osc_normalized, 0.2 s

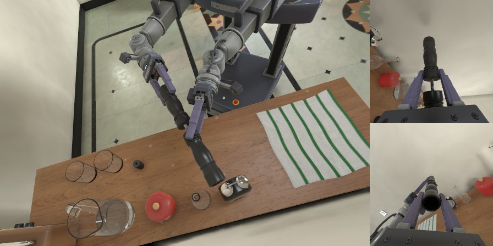R 728 52 296, 52 85 0, 54 -33 -77, 41. L 806 177 295, 97 26 0, 0 -1 100, 40. Camera 909 320 723, -27 -37 -89, -52 83 -20

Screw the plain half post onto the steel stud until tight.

[0.001, 0.000, 0.005, 0.271, 0.433, -0.001, -0.39, 0.000, 0.000, 0.000, 0.000, 0.000, 0.000, 0.25]
